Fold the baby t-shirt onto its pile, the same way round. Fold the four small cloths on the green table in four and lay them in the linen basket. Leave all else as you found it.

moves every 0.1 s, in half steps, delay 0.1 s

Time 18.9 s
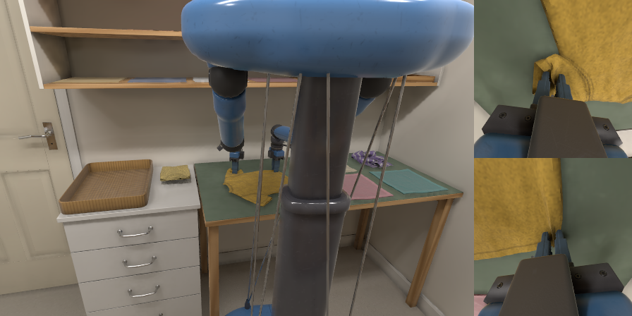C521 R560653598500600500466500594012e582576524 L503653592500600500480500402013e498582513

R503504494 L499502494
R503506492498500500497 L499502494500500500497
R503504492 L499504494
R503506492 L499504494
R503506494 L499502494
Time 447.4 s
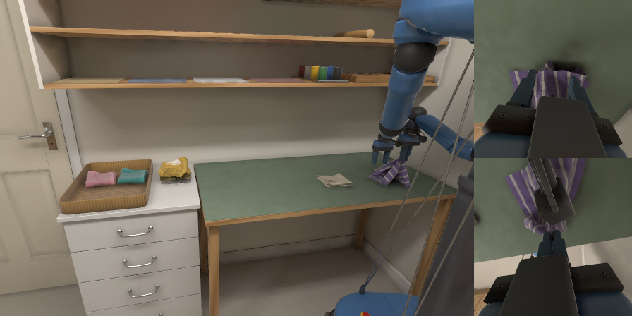C521 R713619560499600506598500518006e743586487 L705639597500600500598500518060e668567527

hold
hold
hold
L495490511499502496500
L491480519497502492497
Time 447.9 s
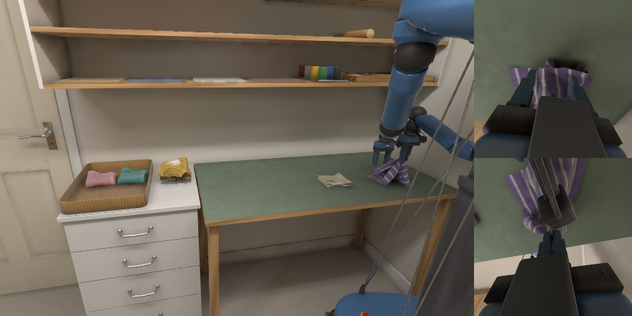C521 R713619560499600506598500518006e743586487 L705639596501600498598499517060e668567527

L487478522497502490500
L486482518497504490500
R500500498 L483484510497504492500
R500502498 L480484505499504492497
L474488500501512494500
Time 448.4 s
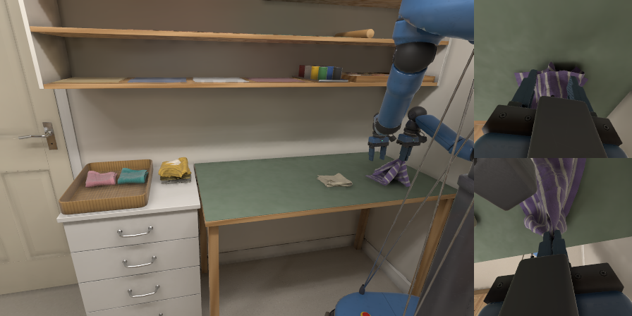C521 R712619560499600506598500518006e743586487 L701634600509599496599491514054e664566530

L471490494503520495500
R498502500 L463490493505524495500
R498504500 L454490490505524495496
R498504500 L450492487505524495500
R498506500 L449492485505526495500
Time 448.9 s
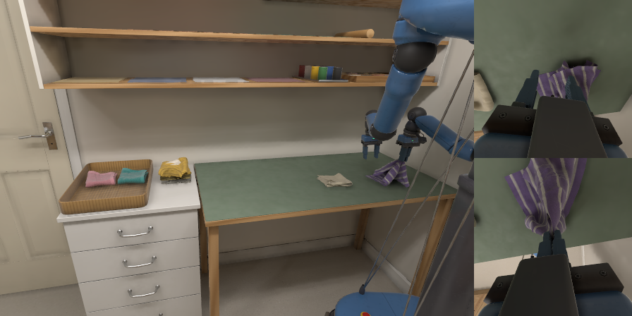C521 R712620560499600506598500518006e743586487 L690631598513599498599486492050e657572524

R498506498 L449494483505526495500
R498506498 L451496483506524497496
R498508500 L457496482506524497500
R498508500 L465498483506524497500
R498510498 L471500482508526499500
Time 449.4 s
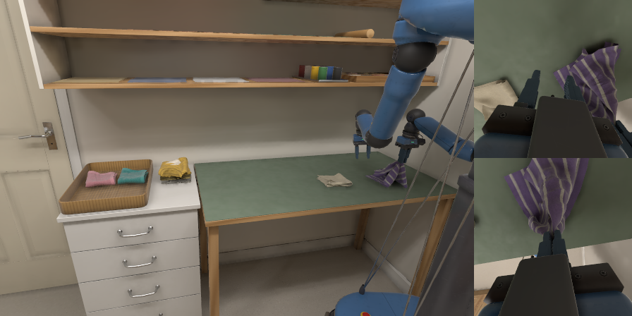C521 R711622560499600506598500518006e743586487 L677630594517599500593484468046e650578516

R498512498 L475500479508526503500
R496514499 L478500473509526505500
R494518499 L480500471509528505496
R494522499 L479500469509528505500
R494522499 L481500466509528505495
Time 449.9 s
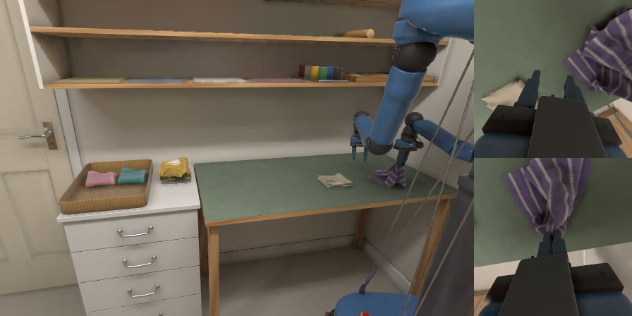C521 R710627560499600506598500518006e743586486 L671630587514599504582491443046e647582506

R494524499 L485502464509526505500
R494526497 L486502462509526505500
R496526499 L488502461509528505500
R496524499 L491502463509528505497
R496524499 L495502464508528503500
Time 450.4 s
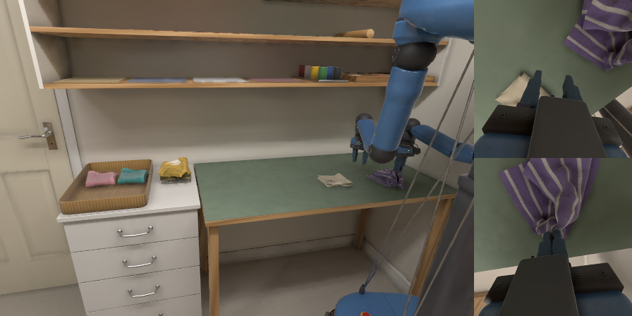C521 R709633560499600506598500518006e743586485 L667630577512599509566499425037e645585496

R498524500 L497502466508526503500
R500522500 L501502467507522505500
R500522500 L503504467505520505500
R500522500 L503506467503518506500
R500522500 L503506467503516506500
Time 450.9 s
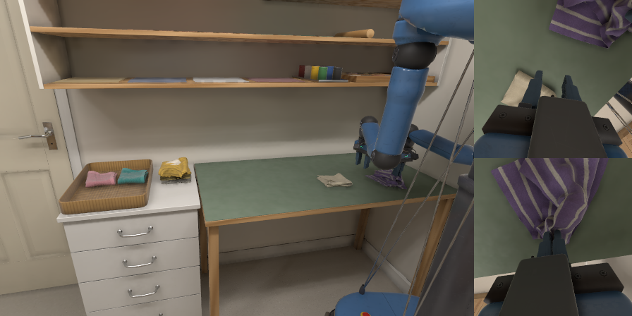C521 R708641560499600506598500518006e743586484 L667631567510599513545508411038e643587483

R502522498 L503506467503516506500
R502524498 L505508467503518506500
R502524498 L507510467503518506500
R502522498 L507510467503518506500
R504522499 L509508466503518504500
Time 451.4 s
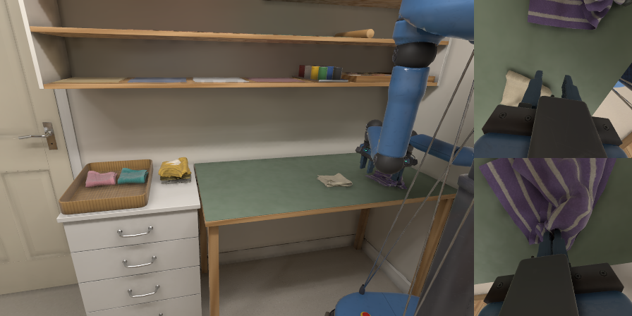C521 R709647559499600506598500518006e744586484 L668633559507599515531512406038e641587475

R504522499 L510508470501516504500
R502514498 L507506481501508504500
hold
hold
hold
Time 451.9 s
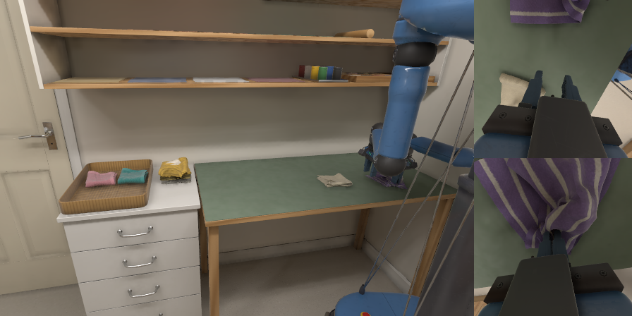C521 R709650559499600506598500518006e744586484 L670635553506599516522514404038e639587470

hold
hold
L502500502
hold
hold
hold
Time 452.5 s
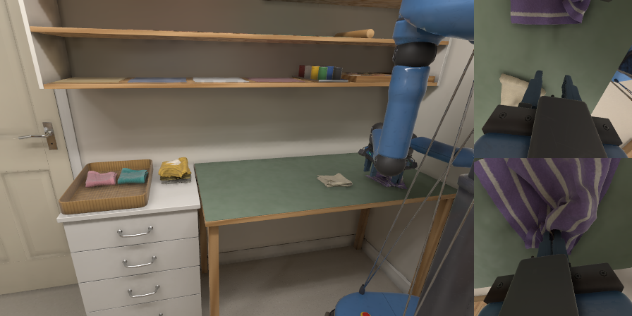C521 R709650559499600506598500518006e744586484 L670635553506599515522514404038e639587470

R502500498500500500504
R502498498500500500517
R500496500
R500494500498500500523
R500490500
R500488500
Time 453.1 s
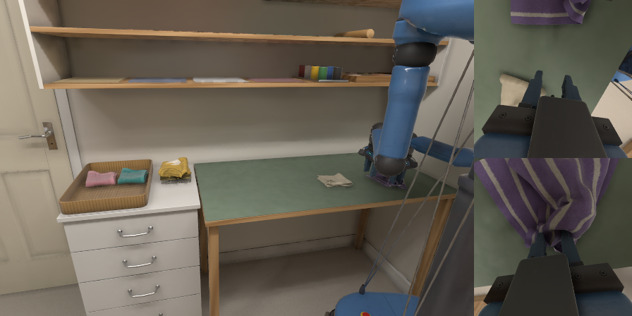C521 R709649559499600506598500518034e744586483 L670635553506599515522514404038e639587470

R500480500
R500468500
R502454502
R506448503500502500500
R515462508500512502500 L501500508498500500500
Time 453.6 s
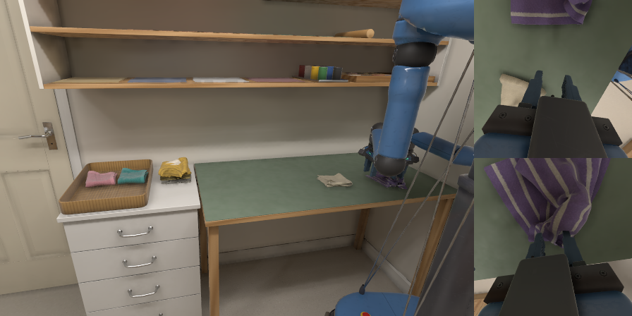C521 R709641559499600506598500518034e744586483 L670635553506599515522514404038e639587470

R522478513498522502500 L502500514
R524486515496526503500 L503500518496500501500
R524488515499526504500 L503500518496500499497
R522490515499526504500 L504500518496500499500
R522490515499528504500 L504502516496498501500
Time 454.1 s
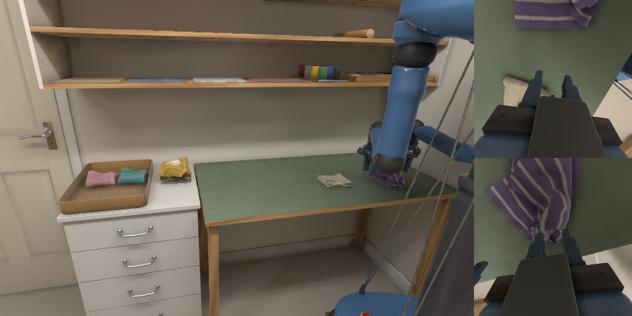C521 R716634563497600505600504497034e744586486 L671635558506599512522511403038e641587476

R520490515499528504500 L502500516496498501500
R520492515498526502497 L502500516
R518496516498526502500 L504500518498500500500
R516498516499526504500 L504500516496500501500
R514498516496526503500 L504500516496498501500
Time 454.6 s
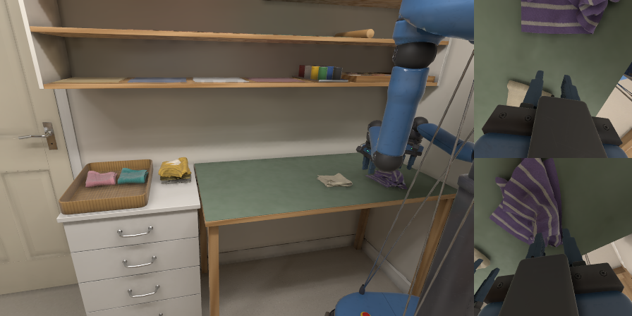C521 R721632567494600505595507471033e745586488 L672635562506599509523508403035e643587483

R514500516496528501500 L506502513
R514502516498528498500 L506500513498500500500
R515500518498528498500 L506500515498500500497
R515500518498528500500 L506500515498498500500
R514502516498528500500 L506502515498498500500
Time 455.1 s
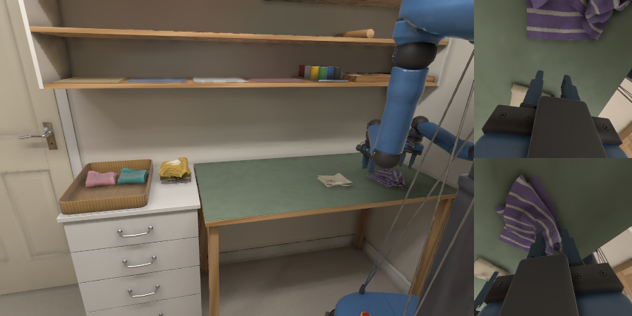C521 R725632572495600503584506446031e745585493 L674636566505600506524505403035e645586488

R515504518498528498500 L506502513498500500500
R513504518498528498500 L506500513498500500500
R511504519496528501500 L508500513496498501500
R511504519496528501500 L508502513
R511504519498528500500 L508502513
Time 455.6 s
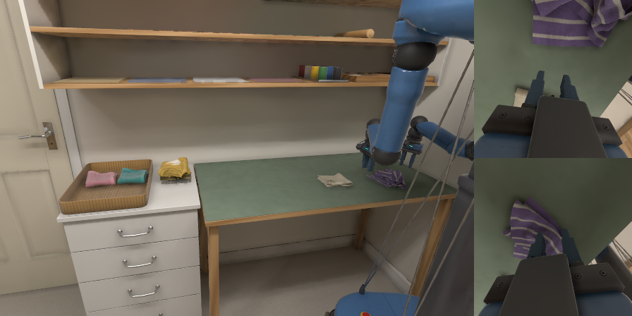C521 R729634577495600501566504425031e745583498 L675636570504600504525502403032e647585493

R508504517498528498500 L508502513498500502500
R506502517498526498500 L508500513496498503500
R504504518498526500500 L508500513
R502504516498528500500 L508502513498500500500
R500504516498528498500 L510502515498500500500
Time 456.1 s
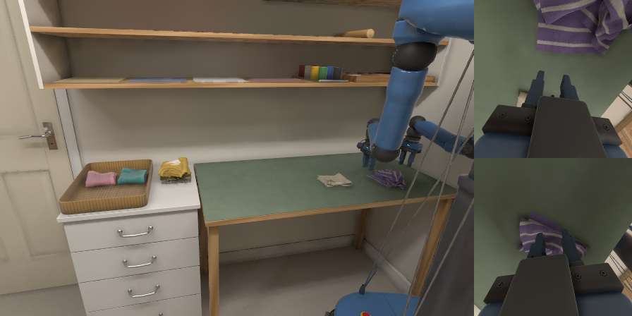C521 R731635582496600500544502410031e745582504 L678637574503600502526501404032e649584499

R500506516498528498500 L510502515498498500500
R498506516498526498500 L510502515498498500500
R498506514497526496500 L512504512498498502500
R498506514497526496500 L512504514496498503500
R498506516500526498500 L512504514
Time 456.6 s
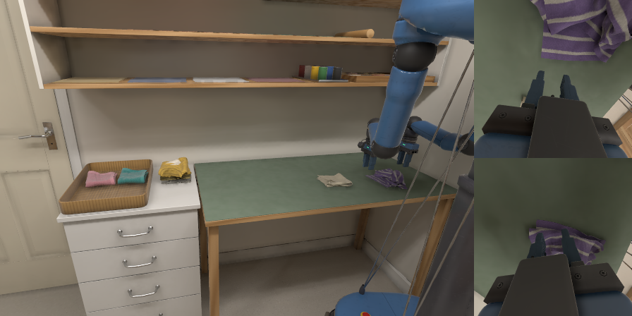C521 R731637587498600498519498402031e744579509 L681638578502600499528499404032e652582505

R498508514499528496500 L512504514498498500500
R498508514497528496500 L514504514498496502500
R498506514498524498500 L514502512498496502500
R499504508500514498500 L507502507
L502500502
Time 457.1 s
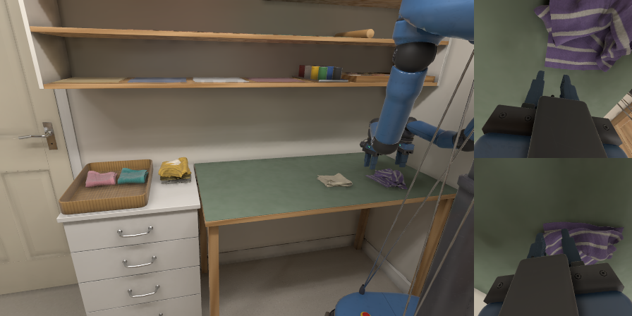C521 R731639591500600497495497400031e743577514 L684639582501600497530497405032e655580509

hold
hold
hold
hold
R503516504500508502500 L501506506500498500500
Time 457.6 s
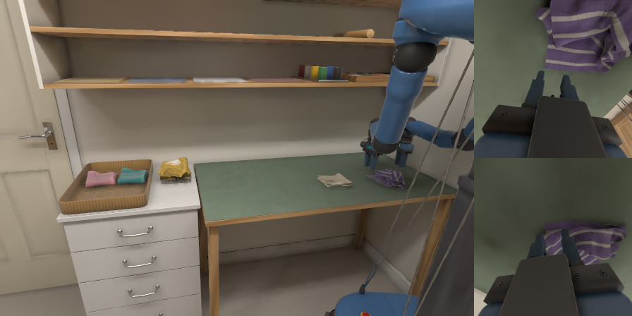C521 R731639591501600497494497400031e743577514 L684639582501600497530497405032e655580509

R505530507500514502500 L499512510
R505536505502510502500 L499518508502498500500
R504538501502504500500 L500520502
R502534500 L500522498
R500528500 L500522498
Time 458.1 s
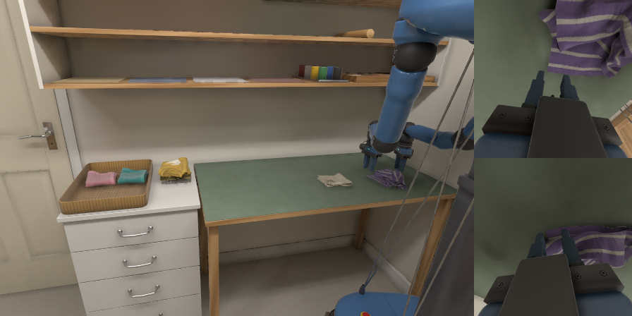C521 R732648592500600497487497401031e743576515 L685643583501600498532498405032e655580510

R496520501 L500520500
R494514501 L500518500
R488506502 L500518500
R482502501 L500518500
R480500501 L500516500
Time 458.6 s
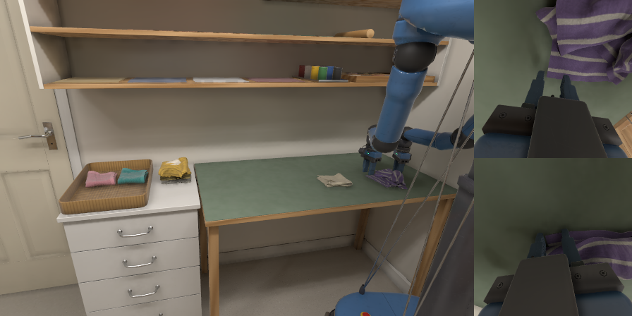C521 R730652592500600497487497401031e742576516 L684649583501600498532498405032e655579511

R484500502 L500512500
L500510500
R502500500 L500510500
R506502497 L500508500
R506504497 L500506500
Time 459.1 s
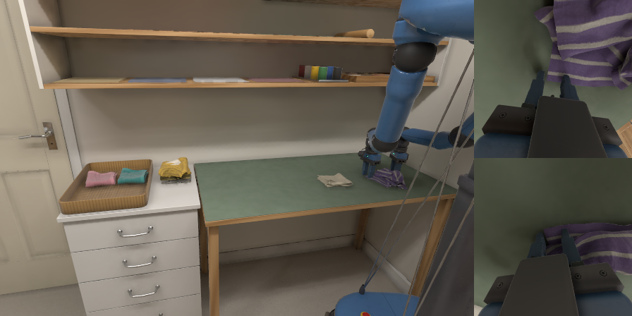C521 R727653592500600497487497401031e741575517 L684653583501600498532498405032e655579512

R504504499 L500504500
R502504500 L500504500
hold
R502502500500500500497
R502502500500500500490
